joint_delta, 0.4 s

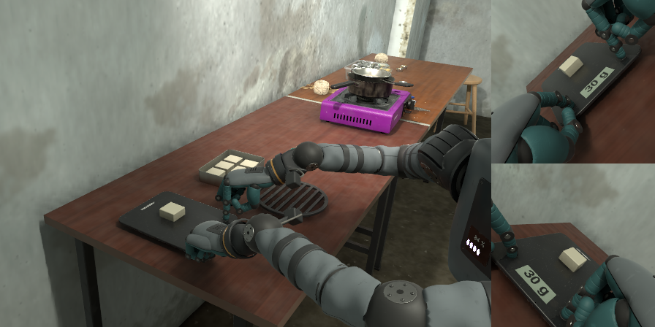R joints -41 55 42 122 38 -49 39, 395 -435 29, 34 -4 -94, 87 -37 33, 0, tips 21 44 80, 18 47 124, 6 44 74, -10 40 66, -22 39 60. L joints 76 -18 -93 54 60 -32 23, 458 -298 7, 14 -25 -96, -47 84 -28, 0, tips 33 -78 95, 28 -111 121, 5 -40 64, -10 -38 59, -22 -38 55. Torso joints 569. Camera 580 417 563, -23 -88 -42, -97 23 4

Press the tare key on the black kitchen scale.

R499506512502514488497500t500500500i499501500m500500501r500500500l500500500 L500492497488511490490500t500500500i500505502m500500500r500500500l501500500
